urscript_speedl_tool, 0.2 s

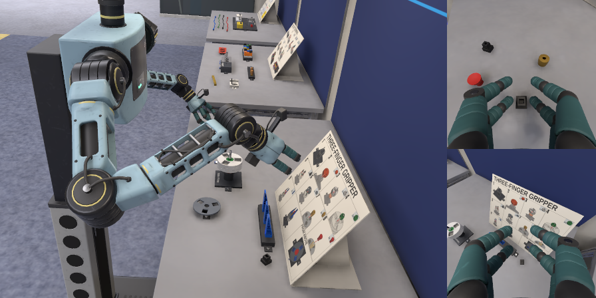R 180 497 822, 61 64 46, 60 0 -80, 27, tips 19 -22 131, 19 22 131, -19 21 131, -19 -22 131. L -9 786 1607, 70 68 -23, -32 0 -95, 28, tips 19 22 131, 19 -22 131, -19 -21 131, -19 22 131. Base. Camera 837, 3 50 87, 100 -6 0

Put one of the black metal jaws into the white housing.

speedl(in_tool([0.000, 0.000, 0.000, 0.00, 0.00, 0.00]), a=5) # right
rq_move(192) # right
set_thumb([0.000, 0.000, 0.000]) # right
set_index([0.000, 0.000, 0.000]) # right
set_middle([0.000, 0.000, 0.000]) # right
set_ring([0.000, 0.000, 0.000]) # right
speedl(in_tool([-0.023, -0.001, 0.018, 0.00, 0.00, 0.00]), a=5) # left
rq_move(192) # left
set_thumb([0.000, 0.000, 0.000]) # left
set_index([0.000, 0.000, 0.000]) # left
set_middle([0.000, 0.000, 0.000]) # left
set_ring([0.000, 0.000, 0.000]) # left
set_base([0.000, 0.000, 0.00])
